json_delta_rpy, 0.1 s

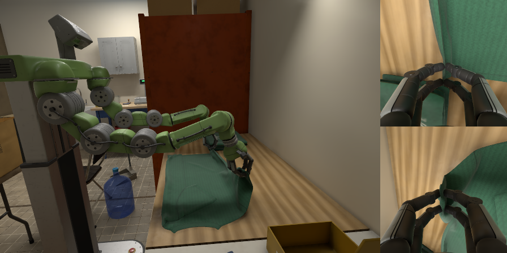R 761 -182 127, 39 8 -92, -89 -21 -39, 1, tips 18 -10 145, 18 6 144, -18 8 144, -18 -9 144. L 707 308 63, 23 0 -97, -97 1 -23, 0, tips 18 9 144, 18 -6 143, -18 -7 143, -18 7 143. Base. Camera 505 -934 533, 5 97 -25, 100 -6 -5

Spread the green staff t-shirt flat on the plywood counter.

{"right": {"position": {"x": -5.7, "y": -0.3, "z": 6.0}, "rotation": {"roll": 0.3, "pitch": -0.4, "yaw": -0.9}}, "left": {"position": {"x": -2.3, "y": -0.1, "z": 2.4}, "rotation": {"roll": -0.1, "pitch": -0.7, "yaw": 0.0}}}
